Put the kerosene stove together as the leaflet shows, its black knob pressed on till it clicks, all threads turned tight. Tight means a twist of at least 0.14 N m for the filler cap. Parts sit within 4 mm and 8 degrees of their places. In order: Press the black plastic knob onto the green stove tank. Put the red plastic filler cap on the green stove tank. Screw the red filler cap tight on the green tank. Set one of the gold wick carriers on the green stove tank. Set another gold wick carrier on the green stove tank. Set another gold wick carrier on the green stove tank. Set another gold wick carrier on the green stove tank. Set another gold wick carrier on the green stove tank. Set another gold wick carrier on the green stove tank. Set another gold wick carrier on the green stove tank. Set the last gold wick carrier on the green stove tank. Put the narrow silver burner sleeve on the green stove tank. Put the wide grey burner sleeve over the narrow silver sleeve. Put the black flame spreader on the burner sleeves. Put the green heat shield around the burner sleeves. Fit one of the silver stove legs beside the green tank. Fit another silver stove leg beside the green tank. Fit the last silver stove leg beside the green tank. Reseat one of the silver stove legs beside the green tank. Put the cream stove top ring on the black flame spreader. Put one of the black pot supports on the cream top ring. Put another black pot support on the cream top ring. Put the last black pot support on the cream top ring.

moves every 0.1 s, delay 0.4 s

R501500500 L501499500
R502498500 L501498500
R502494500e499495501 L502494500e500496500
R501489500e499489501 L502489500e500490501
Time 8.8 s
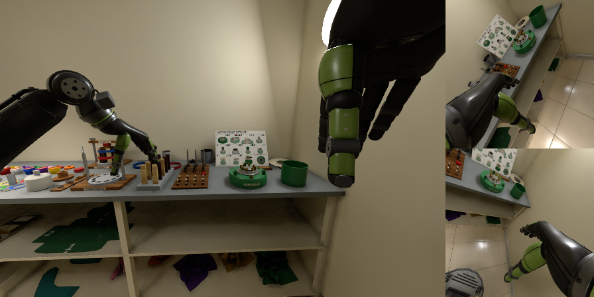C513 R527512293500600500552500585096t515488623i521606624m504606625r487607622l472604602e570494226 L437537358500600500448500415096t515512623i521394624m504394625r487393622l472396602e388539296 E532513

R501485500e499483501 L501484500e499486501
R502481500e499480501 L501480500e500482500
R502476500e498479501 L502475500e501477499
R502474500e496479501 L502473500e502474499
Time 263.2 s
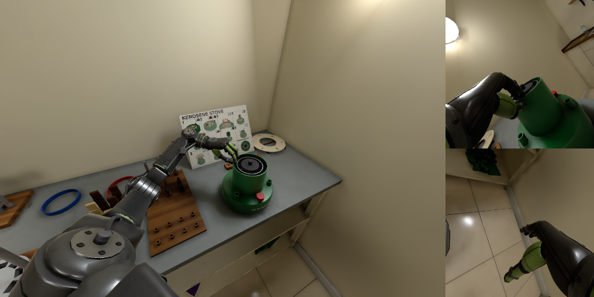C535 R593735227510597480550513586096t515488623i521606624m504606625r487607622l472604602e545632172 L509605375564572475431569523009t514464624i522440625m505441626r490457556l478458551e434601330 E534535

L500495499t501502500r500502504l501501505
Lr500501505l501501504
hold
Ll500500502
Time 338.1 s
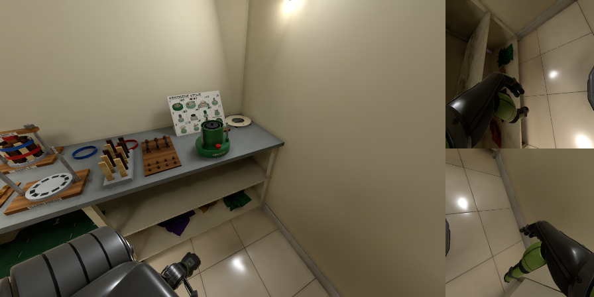C535 R593735228510597480550513586096t515488623i521606624m504606625r487607622l472604602e545632173 L460734318478597502439488422030t515476624i523431625m506431625r490460566l479461559e427633252 E534535

R561422574514505500500e551497522
R556410573515504500500e552492524
R546402567515502501500e551488524
R536401557513500501500e548484522
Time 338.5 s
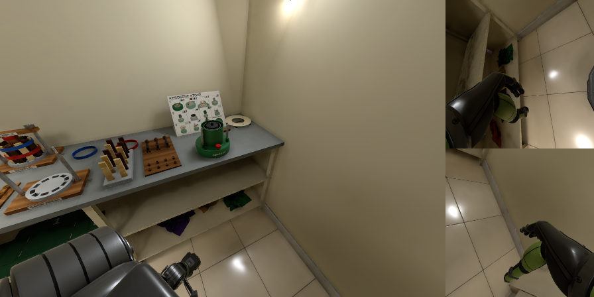C535 R606725241511599487554505584096t515488623i521606624m504606625r487607622l472604602e555634178 L460734318478597502439488422030t515476624i523431625m506431625r490460566l479461559e427633252 E534535

R523411543511499501500e540482518
R515421532509499501500e533482514
R507442520506499501500e524486509
R503462512504499500500e515491505
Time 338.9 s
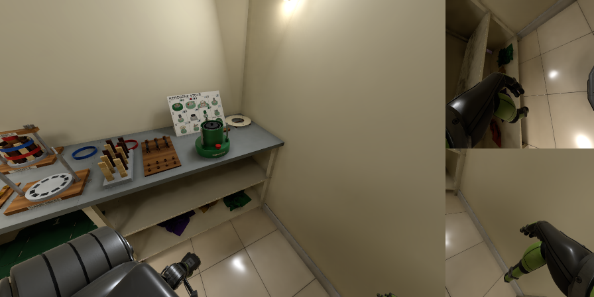C535 R631690273511599508560487579096t515488623i521606624m504606625r487607622l472604602e577631188 L460734318477597502439487422030t515476624i523431625m506431625r490460566l479461559e427633252 E534535

R500482505
hold
hold
hold
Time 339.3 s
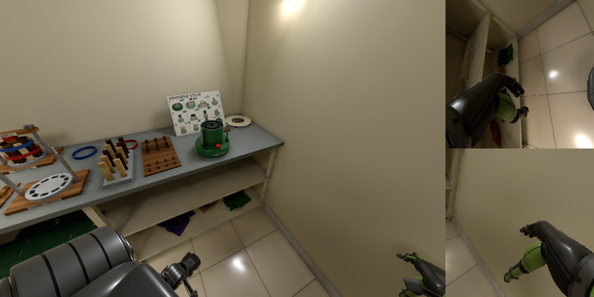C535 R640653291509597522559477577096t515488623i521606624m504606625r487607622l472604602e592624194 L460734318477597502439487422030t515476624i523431625m506431625r490460566l479461559e427633252 E534535

hold
hold
R499499499
hold
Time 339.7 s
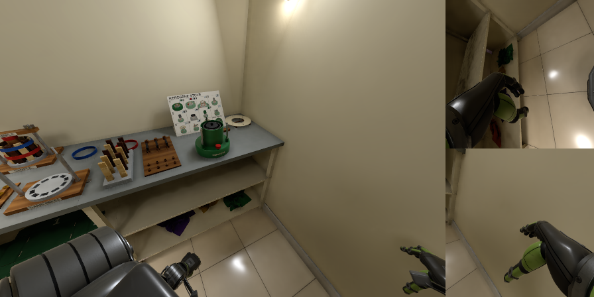C535 R641646294509597524558475577096t515488623i521606624m504606625r487607622l472604602e594622195 L460734318477597502439487422030t515476624i523431625m506431625r490460566l479461559e427633252 E534535

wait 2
R500497501
R500489504501499500500
R500474509503498499500e512490502
R499457513504497499500e521483503
R497442514505496498500e526477505
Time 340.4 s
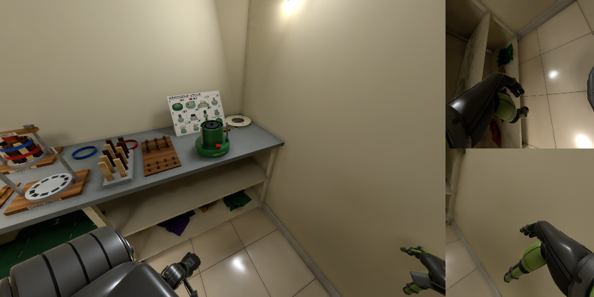C535 R641646293509597524558475577096t515488623i521606624m504606625r487607622l472604602e593623194 L460734318477597502439487422030t515476624i523431625m506431625r490460566l479461559e427633252 E534535

R494432513505495498500e530470505
R489427508504495498500e531464503
R486425502503495498500e531459500
R482427495502495497500e529455497
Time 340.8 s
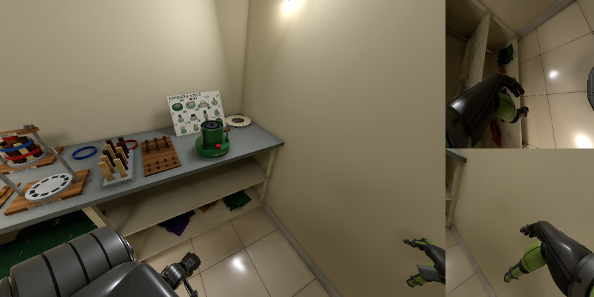C535 R641636297510595528556471578096t515488623i521606624m504606625r487607622l472604602e598619196 L460734318477597502439487422030t515476624i523431625m506431625r490460566l479461559e427633252 E534535

R480434488501496497500e524454492
R480443482499498498500e519455489
R481453478498500498500e514458486
R483462477497501498500e509465486
